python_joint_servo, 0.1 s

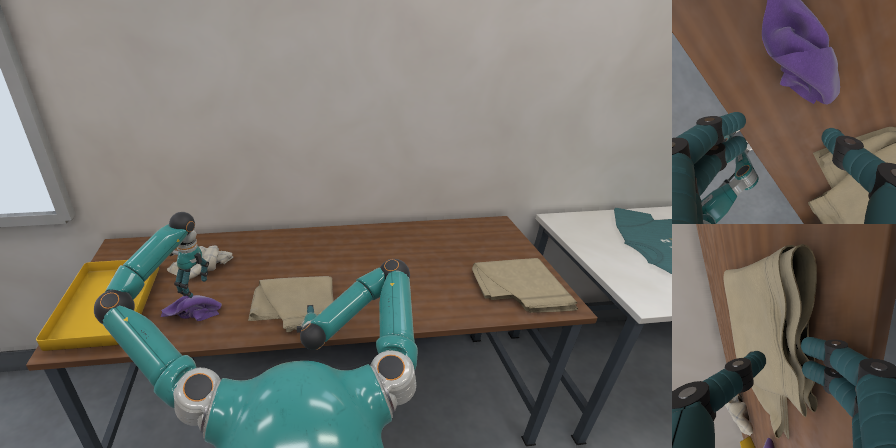R joints 132 47 -94 142 43 -105 -55, 481 -52 849, 83 -1 -56, -55 1 -83, 30, tips 0 -24 146, 12 23 147, -12 23 147. L joints 137 80 -80 83 -73 106 5, 561 313 974, 1 0 -100, 86 -51 1, 65, tips 0 42 146, 12 -40 147, -12 -40 147. Torso joints 298. Base. Camera -590 -10 1877, 85 -10 -52, -12 -99 0
right.servo_j([2.311, 0.818, -1.643, 2.473, 0.751, -1.824, -0.954])
right.gripper.move(0.030)
right.move_thumb(0.000, -0.024, 0.146)
right.move_index(0.012, 0.023, 0.147)
right.move_middle(-0.012, 0.023, 0.147)
left.servo_j([2.388, 1.392, -1.388, 1.443, -1.277, 1.848, 0.087])
left.gripper.move(0.065)
left.move_thumb(0.000, 0.042, 0.146)
left.move_index(0.012, -0.040, 0.147)
left.move_middle(-0.012, -0.040, 0.147)
torso.move(0.298)
base.move(0.000, 0.000, 0.000)

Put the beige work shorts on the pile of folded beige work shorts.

right.servo_j([2.334, 0.846, -1.614, 2.465, 0.840, -1.772, -0.980])
right.move_thumb(0.000, -0.025, 0.146)
right.move_middle(-0.012, 0.024, 0.147)
left.servo_j([2.387, 1.391, -1.388, 1.443, -1.277, 1.848, 0.087])
left.move_middle(-0.012, -0.041, 0.147)
